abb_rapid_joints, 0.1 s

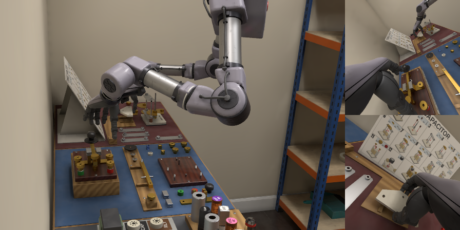R joints 0 11 86 25 -51 -25, 475 -314 53, 2 -1 -100, 95 32 1, 50, tips 15 14 124, 23 79 125, 5 79 125, -12 43 56, -28 40 50. L joints -17 37 127 56 -68 -30, 369 289 210, 3 -4 -100, -64 77 -5, 96, tips 15 12 123, 26 -105 124, 5 -106 125, -16 -106 122, -40 -102 103. Torso joints 586. Base. Camera -25 1492 721, 14 -93 -34, -98 -17 5
T_ROB_R: MoveAbsJ [0.4,10.9,86.3,24.8,-51.3,-24.6], vmax, fine, tool0;
T_ROB_R: g_MoveTo 50.3;
T_ROB_R: Set_thumb [15.3,13.5,124.4];
T_ROB_R: Set_index [23.4,78.9,125.3];
T_ROB_R: Set_middle [5.0,78.8,125.5];
T_ROB_R: Set_ring [-11.8,42.6,55.7];
T_ROB_R: Set_little [-27.8,40.4,50.5];
T_ROB_L: MoveAbsJ [-16.8,36.9,126.7,55.6,-67.9,-30.2], vmax, fine, tool0;
T_ROB_L: g_MoveTo 96.0;
T_ROB_L: Set_thumb [15.0,12.0,123.1];
T_ROB_L: Set_index [25.9,-105.4,124.4];
T_ROB_L: Set_middle [5.0,-106.2,125.3];
T_ROB_L: Set_ring [-16.1,-106.3,121.7];
T_ROB_L: Set_little [-39.7,-102.0,103.2];
Set_torso [585.8];
Set_base [0.0,0.0,0.0];

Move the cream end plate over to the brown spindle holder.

T_ROB_R: MoveAbsJ [1.5,11.1,82.0,31.1,-50.3,-33.7], vmax, fine, tool0;
T_ROB_R: g_MoveTo 35.3;
T_ROB_R: Set_thumb [17.7,40.0,119.4];
T_ROB_R: Set_index [22.4,66.2,123.3];
T_ROB_R: Set_middle [5.0,65.6,121.6];
T_ROB_R: Set_ring [-11.6,42.6,55.6];
T_ROB_R: Set_little [-27.5,39.8,50.9];
Set_base [-0.3,0.1,0.0];
